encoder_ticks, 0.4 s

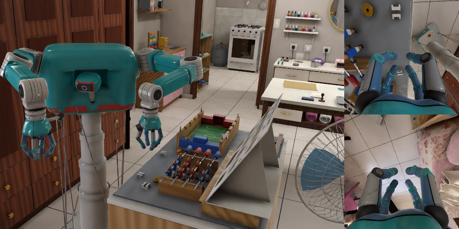R joints 97 27 -98 29 116 -87 31, 634 -220 164, -1 0 -100, 98 -21 -1, 27, tips 0 -20 123, 21 0 123, 0 20 123, -21 0 123. L joints 85 45 -82 87 -86 81 -29, 506 176 101, -1 1 -100, 6 -100 -1, 29, tips 0 22 123, 21 0 123, 0 -21 123, -21 0 123. Torso joints 493. Base. Camera 1730 -147 675, -89 30 -33, 30 95 4
3150,2355,928,2384,3363,1063,2406,27,0,-20,123,21,0,123,0,20,123,-21,0,123,3017,2563,1115,3033,1073,2972,1721,29,0,22,123,21,0,123,0,-21,123,-21,0,123,493,0,0,2048

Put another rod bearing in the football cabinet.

3151,2356,928,2387,3363,1064,2408,27,0,-20,123,20,0,123,0,21,124,-21,0,123,3018,2392,1109,2762,1066,2963,1667,30,0,22,123,21,0,123,0,-21,123,-21,0,123,493,0,0,2048
